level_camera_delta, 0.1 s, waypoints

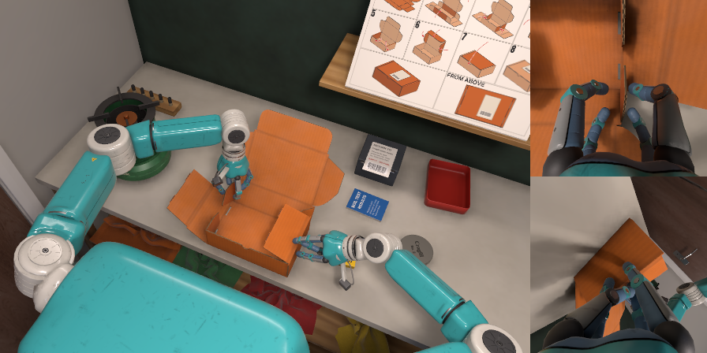R 115 1018 543, -74 60 31, -55 -80 25, 0, tips 0 21 111, 17 0 131, 0 28 132, -18 0 131. L -78 1011 723, -6 99 -15, -93 -11 -35, 41, tips 0 27 123, 27 0 123, 0 -27 123, -28 0 123. Base. Camera 1945, 1 80 60, 100 -1 0

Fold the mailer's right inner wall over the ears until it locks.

R501510498498500498500t500502498i500500500m500469490r500500500 L500503500499500500501t500500500i500500500m500501500r500500500 B500500500
